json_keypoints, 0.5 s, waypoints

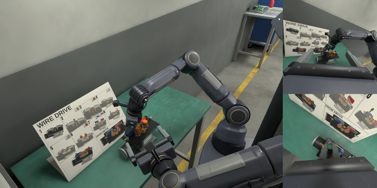R 537 52 944, 27 11 -96, 37 -93 0, 15. L 371 236 1144, 65 -73 -21, -68 -69 26, 110. Base. Camera 196 664 1664, 32 -75 -59, -93 -38 -2
{"right": {"points": [504.1, 38.8, 1058.9, 530.3, 68.3, 944.3, 543.3, 36.1, 944.2]}, "left": {"points": [292.5, 322.9, 1170.1, 326.3, 191.0, 1161.1, 414.9, 280.1, 1127.7]}, "base": [0.0, 0.0, 0.000]}

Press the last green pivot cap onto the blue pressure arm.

{"right": {"points": [503.4, 39.0, 1044.4, 530.5, 64.9, 929.6, 541.0, 39.1, 929.6]}, "left": {"points": [292.1, 322.6, 1170.1, 326.0, 190.7, 1161.1, 414.6, 279.8, 1127.8]}, "base": [0.1, -0.2, 0.000]}
